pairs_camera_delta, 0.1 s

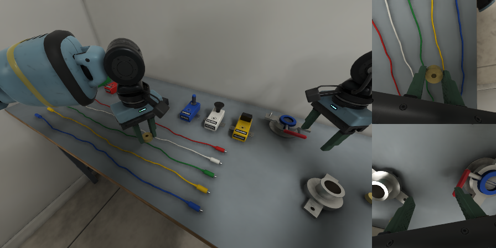R 385 34 428, 0 72 69, -8 -69 72, 73. L -113 33 419, 2 73 68, -79 43 -44, 29. Base. Camera 422, 0 -73 -69

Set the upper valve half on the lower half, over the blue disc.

R: position x=-4 y=+36 z=-39 rotation rx=-0.5 ry=+16.4 rz=+16.1 | L: position x=-30 y=-31 z=+27 rotation rx=+0.0 ry=-17.1 rz=-16.1 grip=-11 | base forward=+0 left=+0 turn_left=+0.0
